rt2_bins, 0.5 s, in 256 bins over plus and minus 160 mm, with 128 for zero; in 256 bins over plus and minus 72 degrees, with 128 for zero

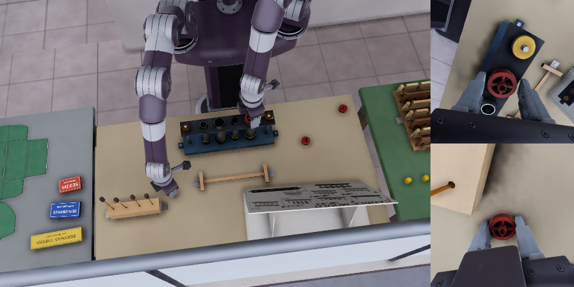R 506 -297 817, -1 0 -100, -86 -50 1, 42. L 339 21 963, 0 0 -100, 96 28 0, 53. Base. Camera 951 -106 2162, -40 0 -91, 11 99 -5

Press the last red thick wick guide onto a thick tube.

0 119 140 169 128 128 124 168 125 143 159 128 128 130 111 128 128 128
